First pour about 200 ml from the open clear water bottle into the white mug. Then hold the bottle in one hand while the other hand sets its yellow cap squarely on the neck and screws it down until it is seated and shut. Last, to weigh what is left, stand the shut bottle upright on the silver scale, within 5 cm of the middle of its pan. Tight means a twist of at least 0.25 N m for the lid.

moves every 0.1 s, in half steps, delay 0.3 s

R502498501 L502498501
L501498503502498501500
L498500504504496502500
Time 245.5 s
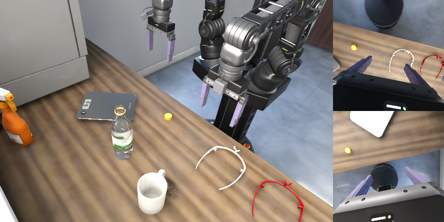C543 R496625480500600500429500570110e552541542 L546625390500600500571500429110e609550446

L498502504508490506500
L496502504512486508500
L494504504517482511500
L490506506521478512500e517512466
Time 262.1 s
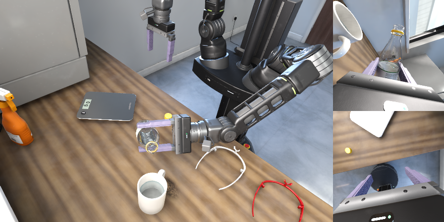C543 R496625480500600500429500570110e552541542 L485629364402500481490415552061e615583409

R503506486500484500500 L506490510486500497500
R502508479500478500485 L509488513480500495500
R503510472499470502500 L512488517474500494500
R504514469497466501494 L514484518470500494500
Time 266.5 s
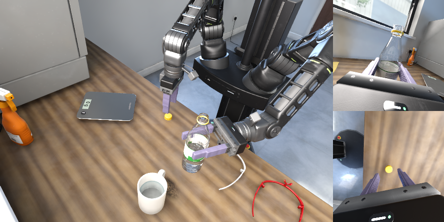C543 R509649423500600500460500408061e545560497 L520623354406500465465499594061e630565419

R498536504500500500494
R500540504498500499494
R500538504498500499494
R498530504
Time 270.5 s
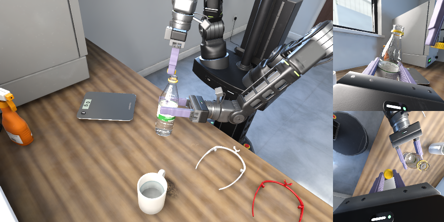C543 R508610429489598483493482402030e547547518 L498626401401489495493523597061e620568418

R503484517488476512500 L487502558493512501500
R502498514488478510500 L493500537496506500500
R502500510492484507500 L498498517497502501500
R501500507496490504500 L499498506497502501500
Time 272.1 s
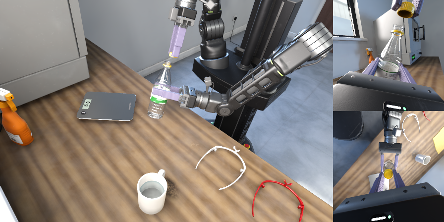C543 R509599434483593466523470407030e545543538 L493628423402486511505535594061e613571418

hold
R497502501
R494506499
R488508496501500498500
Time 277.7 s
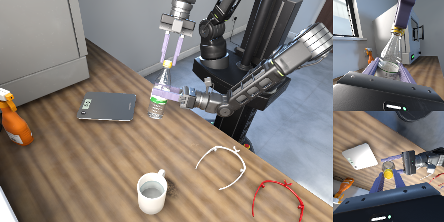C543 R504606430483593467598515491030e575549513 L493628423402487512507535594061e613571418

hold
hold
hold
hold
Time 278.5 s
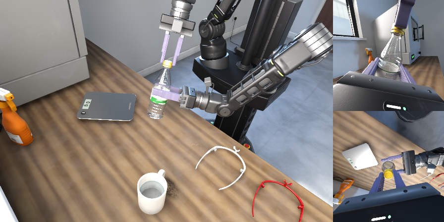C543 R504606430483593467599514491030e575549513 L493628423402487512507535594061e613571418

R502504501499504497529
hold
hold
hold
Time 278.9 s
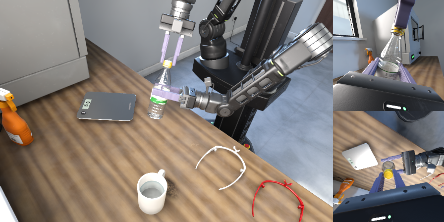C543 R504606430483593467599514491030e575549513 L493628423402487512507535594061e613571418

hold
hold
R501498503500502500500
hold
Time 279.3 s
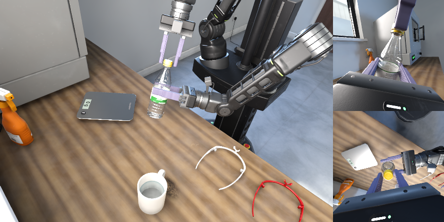C543 R504606430484593467599514490044e575549513 L493627423402485511505535594061e613571418

hold
R502494505
R503486508500500500508
R501478512
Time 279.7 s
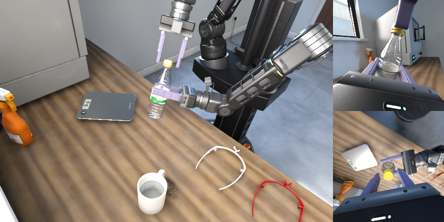C543 R504606430483593468598514489059e575549512 L493627423402486510505534594061e612571418

R501470516500500500523
R492466525 L498498504
R480466532500500500527 L496496504501500498500
R462472541 L482494505504500497500
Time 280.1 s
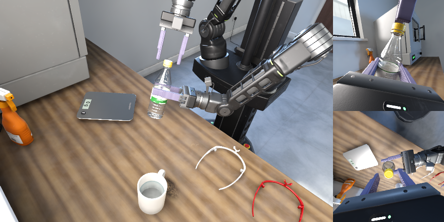C543 R505603432483593468598514489066e575549513 L493628423402486510505534594061e613571418

R448478548500500500521 L466492506508498497500
R436484553e455484527 L444492510512498495500
R432486556e449484531 L428490511515498492500
R438488550 L415488514518498491500
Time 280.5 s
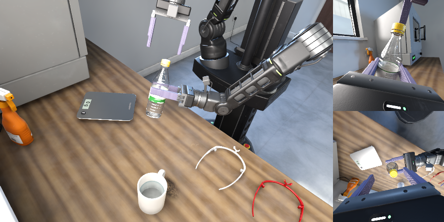C543 R499596439483593468598514489102e573547517 L490627423401487510505532594061e612571418

R449492540 L410488516521496490500
R464494527 L410490516521496490500
R479494521 L412494517518496491500
R489496513 L417500519515496492500
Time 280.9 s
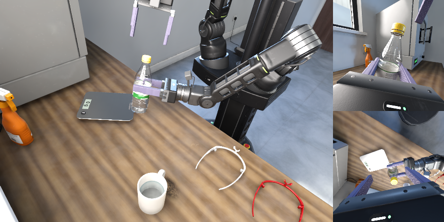C543 R484594450484593467598513489110e563544523 L473625426401491508506520598061e604573419

L426504519515498492500
L443510516512498495500
L458518513509498495500
L476522508
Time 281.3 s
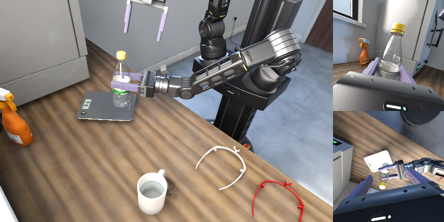C543 R480593453484593468598514489110e560543524 L453625430400497505504506600061e593578423

L489522504503500499500
L497520501
L502512501
L504508502
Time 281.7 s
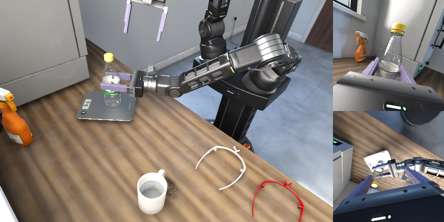C543 R480593453483593468598514489110e560544524 L445630432400500504504500600061e585584425

L502504501
hold
hold
hold
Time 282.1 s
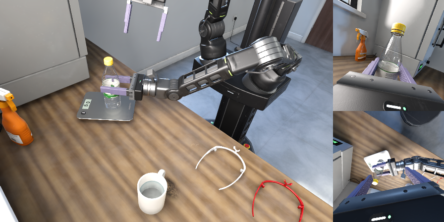C543 R480593453483593468598514489110e560544524 L445633432400500504504500600061e584586425

hold
hold
R504498500
hold
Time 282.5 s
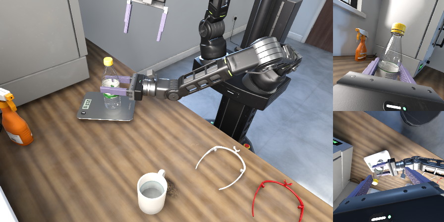C543 R480593453483593468598514489110e560544524 L444633432400500504504500600061e583587425

hold
hold
L503500504500500500531
hold
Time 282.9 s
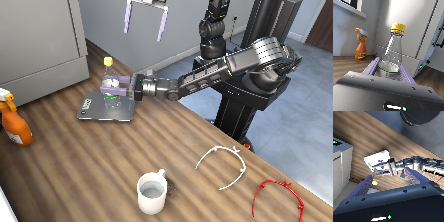C543 R480593453483593468598514489110e560544523 L444633432400500504504500600061e583587425

hold
L502498501
hold
hold
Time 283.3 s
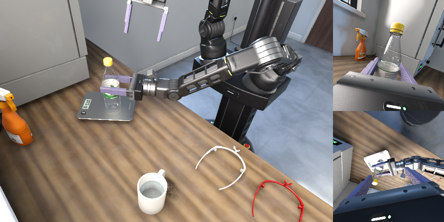C543 R480593453483593468598514489110e560544523 L445633432400500504504500600069e583586425

hold
L502498501
L504498500500500500518
L513498500
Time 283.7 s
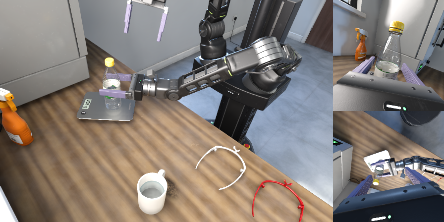C543 R480593453483593468598514489110e560544523 L444633432400500504504500600092e583586425

L524496501
L540494500
L556490499
L570484499
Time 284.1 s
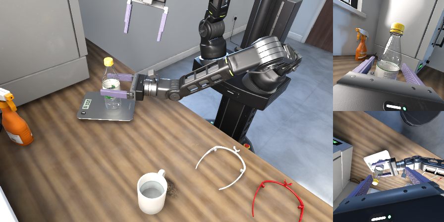C543 R480593453483593468598514489110e560544523 L446633432400500504504500600092e584586425

L578480500
L576478500
L563480500
L544484502
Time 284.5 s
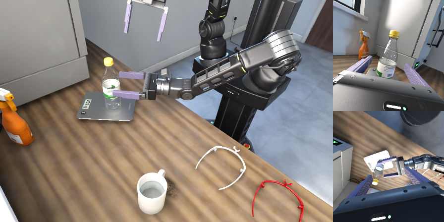C543 R480593453484593468598514489110e560544523 L459631431400500504504500600110e592579423

L527490500
L513494502
hold
hold
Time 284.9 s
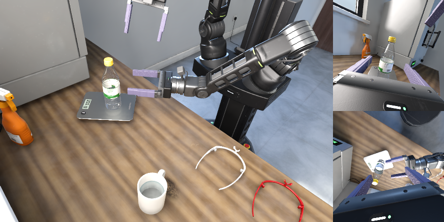C543 R480593453483593468598514489110e560544523 L471627431400500504504500600110e602571422

hold
hold
L500498500
L501496498
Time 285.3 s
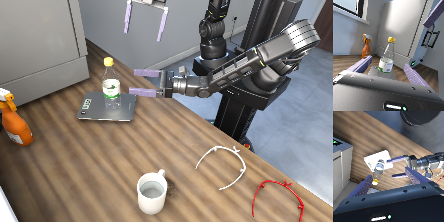C543 R480593453483593468598514489110e560544523 L472627431400500504504500600110e603570422

hold
hold
hold
hold
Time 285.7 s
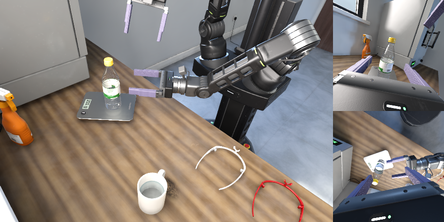C543 R480593453483593468598514489110e560544523 L472627431400500504504500600110e603571422

hold
hold
hold
hold
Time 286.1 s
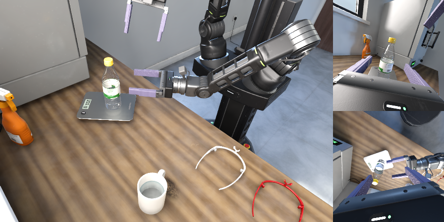C543 R480593453483593468598514489110e560544523 L472627431400500504504500600110e603570422

hold
hold
hold
hold
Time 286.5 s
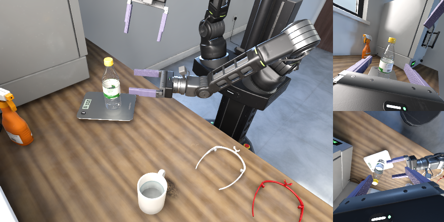C543 R480593453483593468598514489110e560544523 L472627431400500504504500600110e603570422

hold
hold
hold
hold
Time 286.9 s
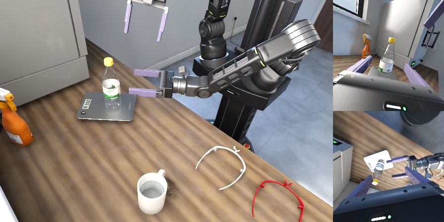C543 R480593453483593468598514489110e560544523 L472627431400500504504500600110e603570422

hold
hold
hold
hold
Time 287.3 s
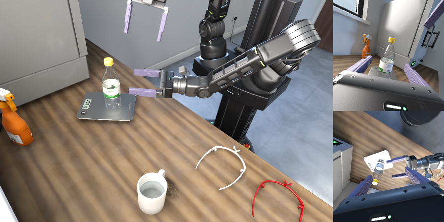C543 R480593453483593468598514489110e560544523 L472627431400500504504500600110e603570422

done
